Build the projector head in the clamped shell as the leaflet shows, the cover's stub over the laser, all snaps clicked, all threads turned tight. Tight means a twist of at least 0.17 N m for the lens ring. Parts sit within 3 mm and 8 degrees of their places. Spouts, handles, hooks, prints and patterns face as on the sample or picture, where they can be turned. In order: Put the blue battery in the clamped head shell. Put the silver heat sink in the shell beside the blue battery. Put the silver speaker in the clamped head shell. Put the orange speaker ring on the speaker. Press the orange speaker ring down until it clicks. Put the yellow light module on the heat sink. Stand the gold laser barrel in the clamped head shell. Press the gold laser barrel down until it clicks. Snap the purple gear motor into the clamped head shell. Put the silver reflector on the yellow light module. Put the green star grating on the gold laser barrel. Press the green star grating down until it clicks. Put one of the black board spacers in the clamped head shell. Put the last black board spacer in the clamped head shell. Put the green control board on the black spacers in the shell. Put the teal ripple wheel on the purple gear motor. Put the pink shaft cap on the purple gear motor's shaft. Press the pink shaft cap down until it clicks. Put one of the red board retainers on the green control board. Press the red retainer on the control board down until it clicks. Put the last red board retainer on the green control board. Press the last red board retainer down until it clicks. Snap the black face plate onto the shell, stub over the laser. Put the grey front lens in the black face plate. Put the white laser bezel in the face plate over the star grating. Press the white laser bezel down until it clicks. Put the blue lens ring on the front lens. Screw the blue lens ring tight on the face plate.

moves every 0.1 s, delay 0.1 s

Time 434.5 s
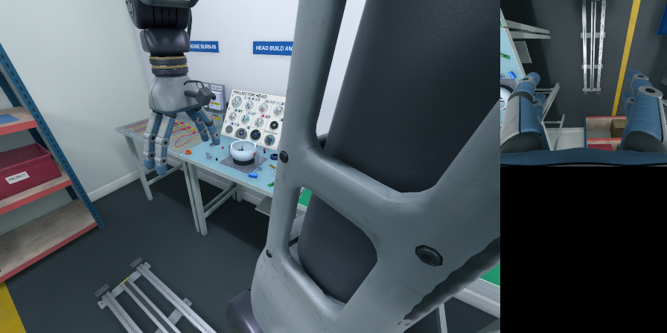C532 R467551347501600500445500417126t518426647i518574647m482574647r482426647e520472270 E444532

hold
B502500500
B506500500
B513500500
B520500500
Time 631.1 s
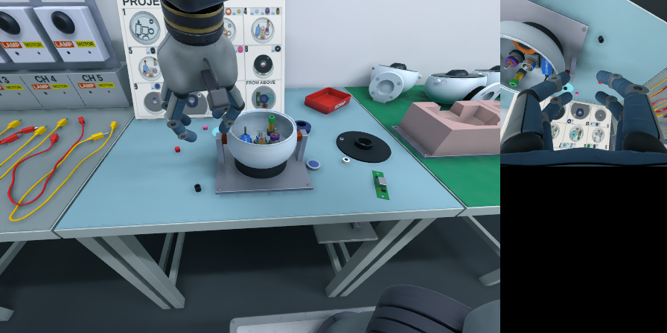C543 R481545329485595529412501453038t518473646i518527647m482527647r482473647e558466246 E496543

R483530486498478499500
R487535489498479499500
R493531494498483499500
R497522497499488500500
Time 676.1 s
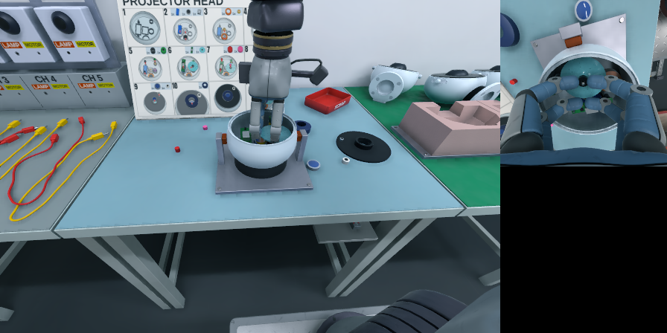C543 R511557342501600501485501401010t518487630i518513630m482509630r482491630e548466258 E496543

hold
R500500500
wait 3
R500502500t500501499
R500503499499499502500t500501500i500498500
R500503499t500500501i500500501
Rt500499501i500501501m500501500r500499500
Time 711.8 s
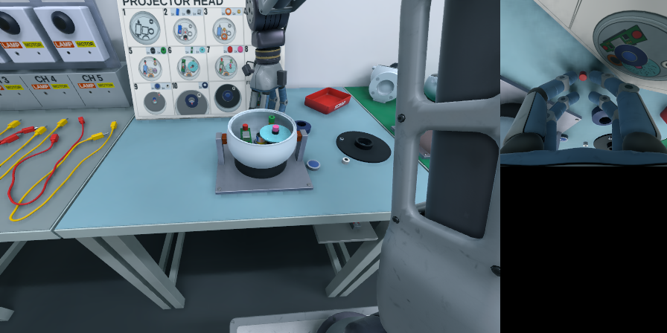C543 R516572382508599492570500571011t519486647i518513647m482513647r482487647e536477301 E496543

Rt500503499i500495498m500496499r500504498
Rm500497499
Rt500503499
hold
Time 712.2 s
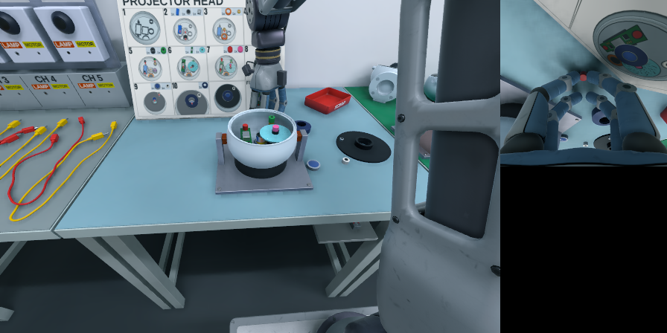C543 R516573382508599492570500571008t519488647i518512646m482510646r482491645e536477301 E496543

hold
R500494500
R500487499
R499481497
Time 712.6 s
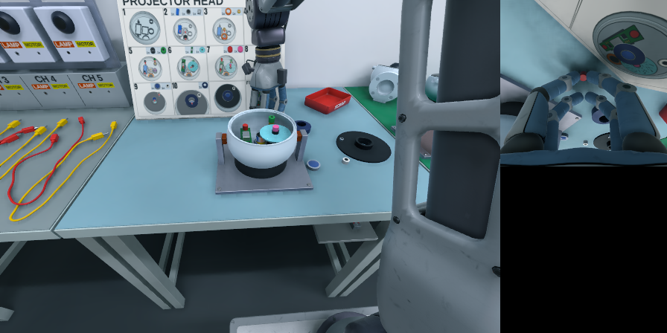C543 R516571382508599492570500571008t519488647i518512646m482509645r482492645e536477301 E496543

R498478494500502500500
R497477491500509499500
R496476489500516499500
R494469483499523500500
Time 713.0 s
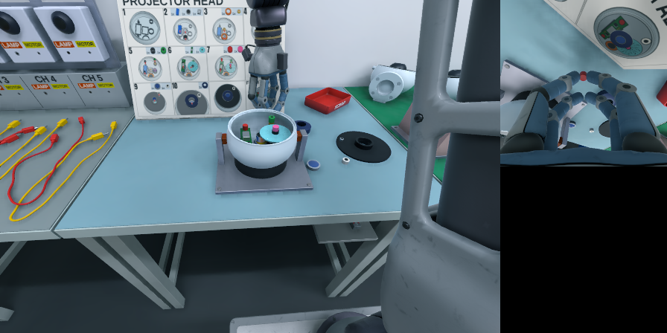C543 R515560379507599491579500562008t519488647i518512646m482509645r482492645e537475295 E496543

R492462477499527500500
R490459470499530499500
R488462465498533499500
R486471458498535500500
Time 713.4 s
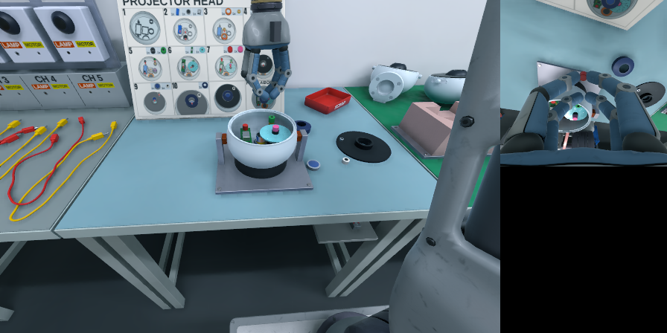C543 R511545368504599488596499528008t519488647i518512646m482509645r482492645e539471287 E496543

R484482453498536500500
R484494450498535500500
R485504450499533501500
R486508455499530501500
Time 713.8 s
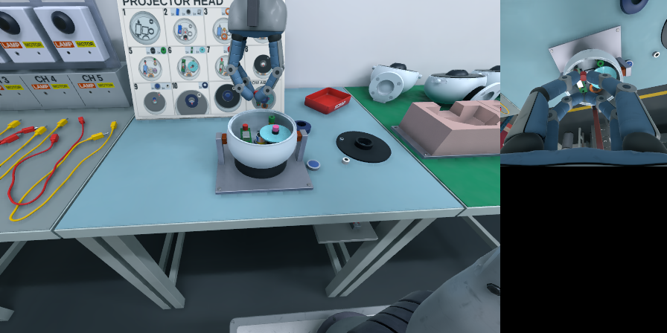C543 R503539345496599486595499470008t519488647i518512646m482509645r482492645e544466266 E496543

R488508463498527501500
R492508474499521500500
R495508482499514500500
R496512486
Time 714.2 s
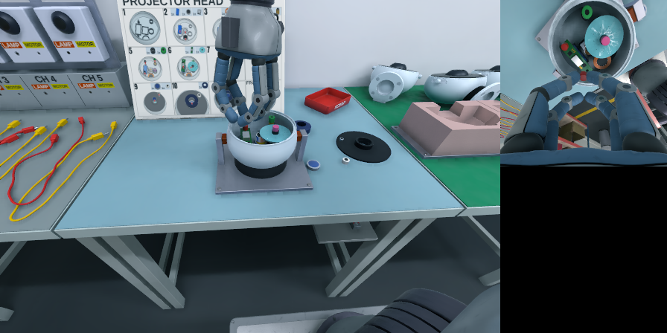C543 R500542333492599487582499443008t519488647i518512646m482509645r482492645e548466258 E496543

R497517488
R498520493500500500500
R500519498
R500513501
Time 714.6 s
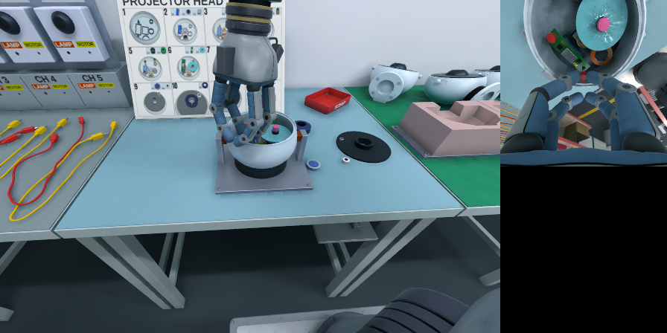C543 R498550329492599487580499440008t519488647i518512646m482509645r482492645e549466255 E496543

hold
R500501500
hold
hold
hold
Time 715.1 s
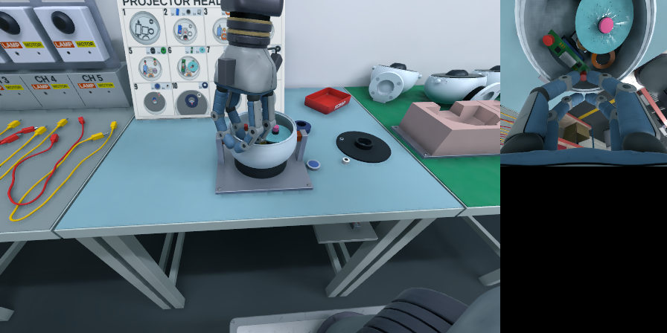C543 R499552329492599487580499440008t519488647i518512646m482509645r482492645e548466256 E496543

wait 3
R500501500
R500503500
R500504500
R500505500
R500504500
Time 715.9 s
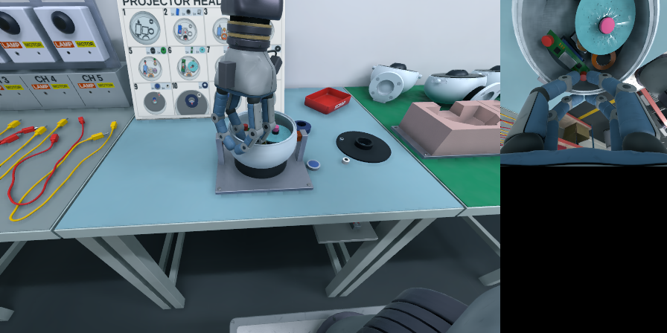C543 R499554329492599487580499441008t519488647i518512646m482509645r482492645e548466256 E496543

R500502500
R500501500
hold
hold
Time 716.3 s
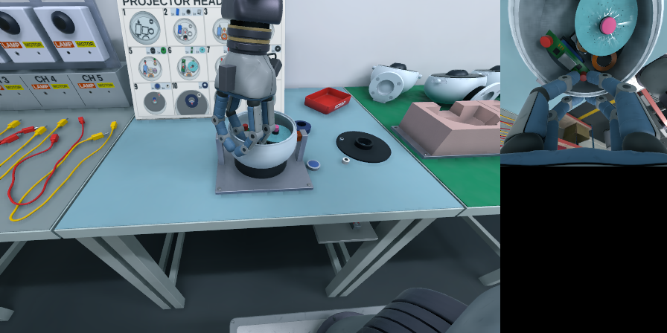C543 R499554329492599487580499440008t519488646i518512646m482509645r482492645e548466257 E496543

Rt500502499i500498499
Rt500501500i500499500
Rt500499500i500501500m500501500r500499500
hold
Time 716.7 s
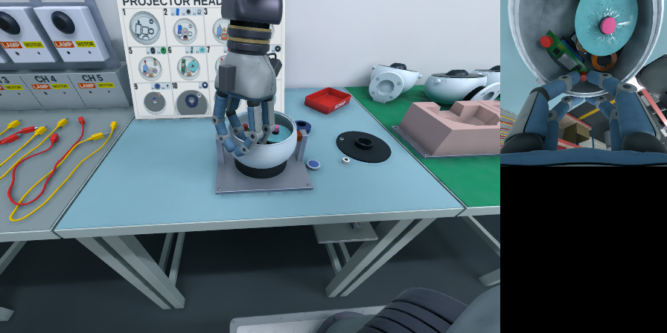C543 R499554329492599487580499440010t519487647i518513647m482509645r482491645e548466257 E496543

Rt500498500i500501500m500502500r500498500
Rt500498500i500501500m500502500r500498500
Ri500502500
Ri500501500m500502500r500498500
R500498500i500501500m500503501r500497501
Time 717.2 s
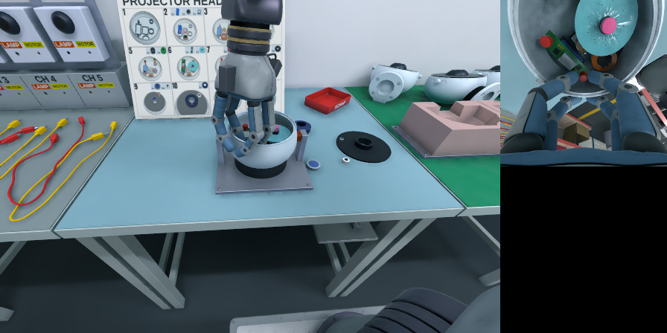C543 R499554329492599487580499440013t519485647i518514647m482512645r482489645e548466257 E496543

R500496500r500497501
R500493500r500497501
R500492500r500498501
R500494500m500501500
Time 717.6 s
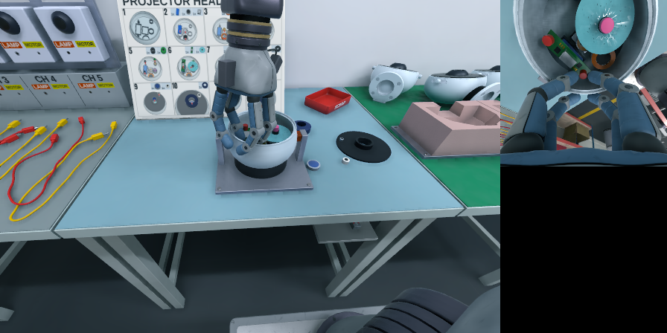C543 R499552329492599487580499440013t519485647i518515647m482514646r482486646e548466256 E496543

R500497500
hold
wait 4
Rt500503500i500497500m500497500r500503500
Rt500505500i500495500m500496500r500504500
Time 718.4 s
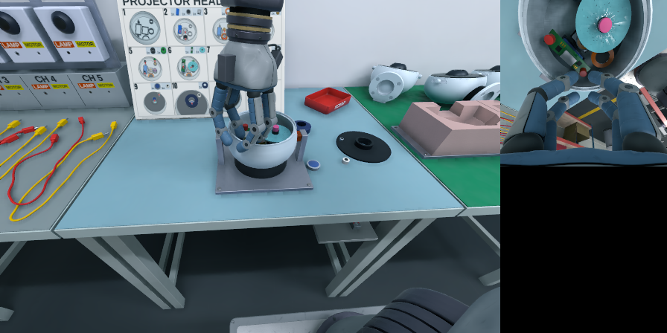C543 R499551329492599487580499440013t519486647i518514647m482514646r482486646e548466256 E496543

Ri500495500r500505500
Rt500505500i500495500m500496500r500505500
Rt500505500i500495500m500496500r500505500
Rt500505500i500495500m500496500r500505500
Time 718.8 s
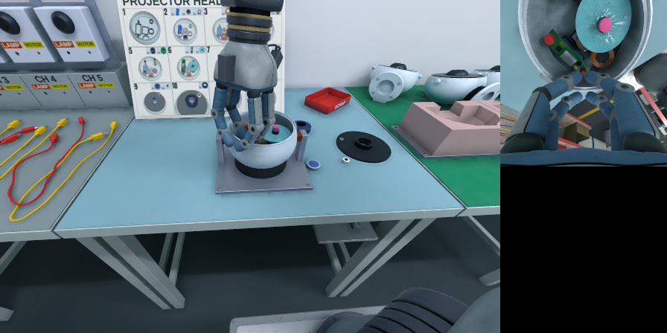C543 R499551329492599487580499440002t519491647i518509647m482510646r482491647e548466256 E496543

Ri500495500m500496500r500504500
R500501500t500501500i500498499m500498500r500501500
R500502500t500505498i500493497m500495498r500506498
R500504500i500493497m500494498
R500505500
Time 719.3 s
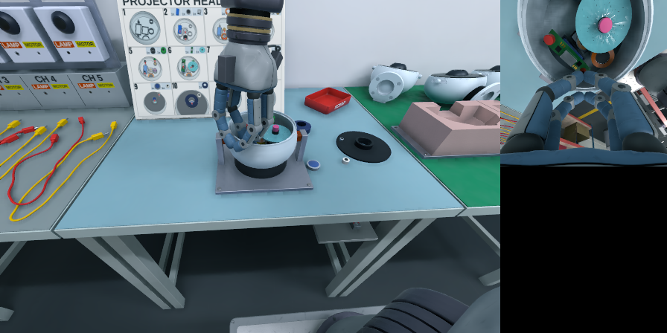C543 R499551329492599487580499440000t519494647i518507647m482507647r482494647e548466256 E496543

R500506500m500495498
R500508500t500508497i500488495m500490495r500511495
R499510500t500509496i500486494m500488494r500512494
R499512500i500485493m500487494r500513493
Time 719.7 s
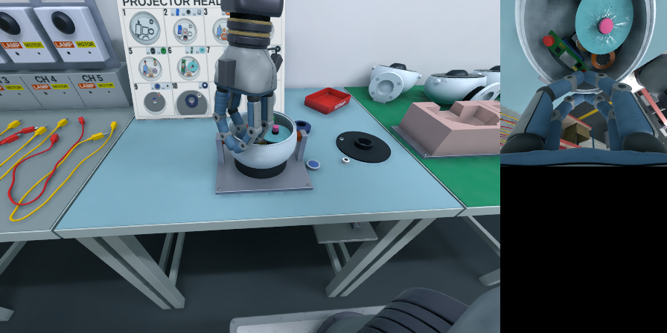C543 R499552329492599488580499440000t519495646i518507647m482507646r482495647e548466256 E496543

R500514500t500510495i500483492m500486493r500514492
R500516500499500501500t500510495i500481492m500485493r500515492
R500518500t500511495i500480492m500484492r500516492
R500500500499500500500t500512495i500479491m500483491r500517491
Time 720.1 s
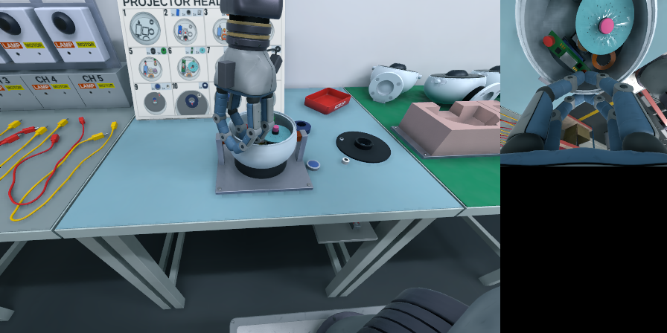C543 R499553329492599489580500440000t519496645i518508646m482506646r482495646e548466256 E496543

Rt500513494i500477490m500482490r500519490
Rt500514493i500477488m500480489r500520489
Rt500511495i500480491m500484492r500517492
Rt500512494i500479490m500483491r500518491
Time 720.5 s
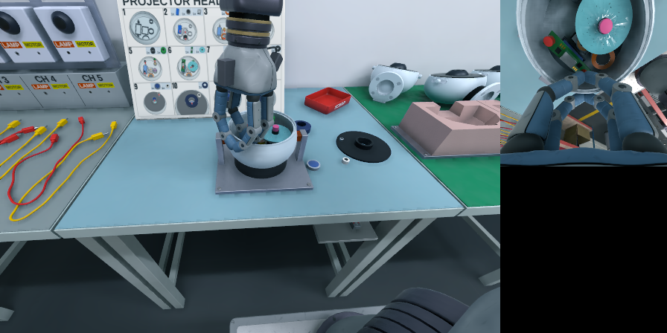C543 R499552329492599489580499440000t519497646i518507647m482506646r482495646e549466256 E496543

Ri500478489m500481491r500519490
R500502500499499501500m500482491
R500497500499498501500t500500498i500491495m500494496r500506496
R502491501499496500500t500480501i500514499m500516500r500483500
R507480503500492500500t500475501i500528500m500529501r500470501
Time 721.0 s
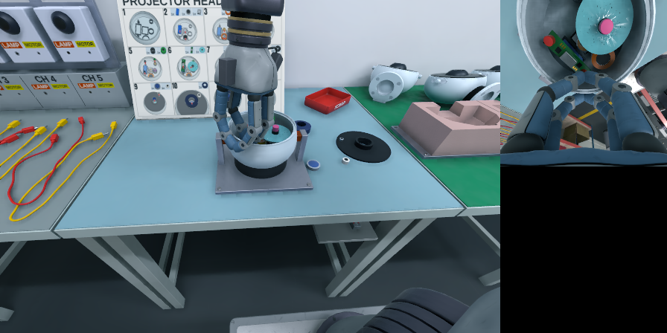C543 R499552329491599488581500441000t519496646i518507647m482506646r482495646e549466256 E496543

R513474505501490500500t500472501i500530501m500529501r500470501
R519476507501491499500
R522482508501491499500m500508500
R523489508501487500500i500503500
